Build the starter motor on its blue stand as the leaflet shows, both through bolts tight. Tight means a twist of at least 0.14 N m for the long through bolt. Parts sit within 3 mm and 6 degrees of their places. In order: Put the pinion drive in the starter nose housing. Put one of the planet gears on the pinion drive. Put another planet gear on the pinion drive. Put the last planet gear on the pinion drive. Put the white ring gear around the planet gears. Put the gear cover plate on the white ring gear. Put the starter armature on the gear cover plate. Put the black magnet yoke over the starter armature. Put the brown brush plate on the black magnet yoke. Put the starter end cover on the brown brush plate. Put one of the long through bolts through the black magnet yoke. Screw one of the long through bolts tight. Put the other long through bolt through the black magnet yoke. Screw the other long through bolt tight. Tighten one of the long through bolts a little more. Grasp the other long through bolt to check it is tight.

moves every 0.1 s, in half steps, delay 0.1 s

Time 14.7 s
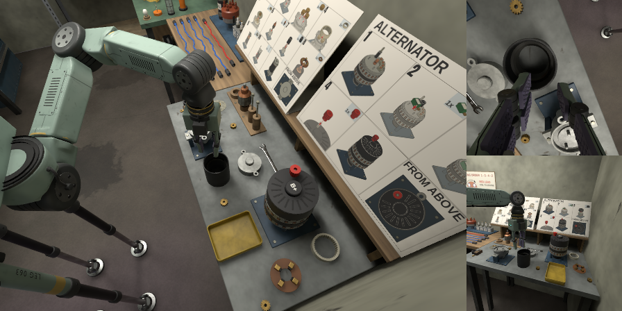C555 R477637350500600495400500508032e395584396

R540510397494494499500e587514486
R540514397494494499500
R540514397494494499500
R541516396493494500500
R541516399493494500500
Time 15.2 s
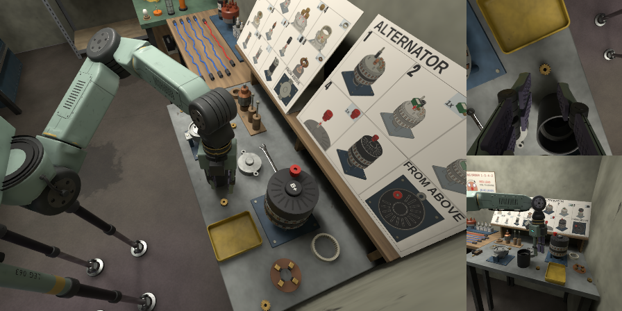C555 R487640322500600491400500502032e418586390

R540516397494494499500e580504454
R540518397494494499500e576506452
R541520396493494497500e576506445
R542520400494494499500
R539522400494494499500
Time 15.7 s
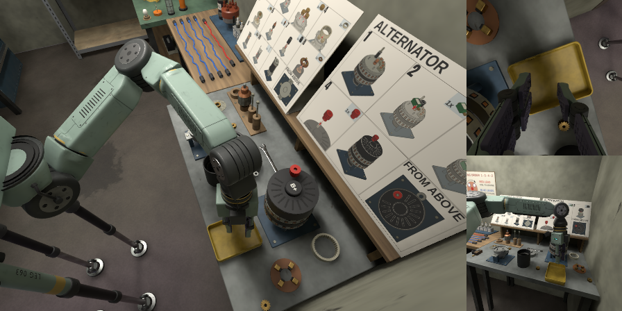C555 R498645295500599486400500497032e440586377

R539524400493494497500
R540524401493494497500
R541526403494494499500
R537528408494494499500
R530528425496496498500
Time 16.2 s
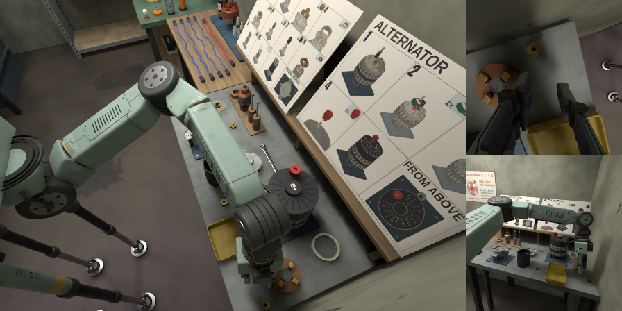C555 R508652268501598481400499492032e457588358

R522526450496498498500
R514518474496498498500
R507508488
hold
hold
